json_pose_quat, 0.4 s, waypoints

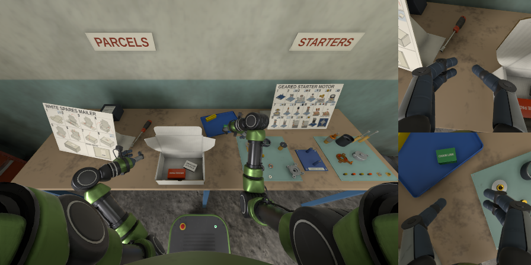R 573 -205 962, 33 -14 -93, -27 -96 6, 69, tips 0 -43 145, 12 43 146, -12 43 146. L 431 329 986, 78 4 -63, 3 -100 -2, 27, tips 0 23 145, 12 -21 146, -12 -22 146. Base. Head 0 53. Camera 107 0 1590, 61 0 -80, 0 -100 0
{"right": {"position": [0.573, -0.205, 0.962], "rotation": [0.051, 0.975, -0.128, 0.174], "gripper": 0.069, "thumb": [0.000, -0.043, 0.145], "index": [0.012, 0.043, 0.146], "middle": [-0.012, 0.043, 0.146]}, "left": {"position": [0.431, 0.329, 0.986], "rotation": [0.018, -0.902, -0.010, -0.432], "gripper": 0.027, "thumb": [0.000, 0.023, 0.145], "index": [0.012, -0.021, 0.146], "middle": [-0.012, -0.022, 0.146]}, "base": [0.000, 0.000, 0.000], "head": [0.000, 0.919]}

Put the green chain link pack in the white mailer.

{"right": {"position": [0.704, -0.199, 0.937], "rotation": [0.056, 0.983, -0.098, 0.143], "index": [0.012, 0.042, 0.146]}, "left": {"position": [0.431, 0.329, 0.985], "thumb": [0.000, 0.022, 0.145]}}
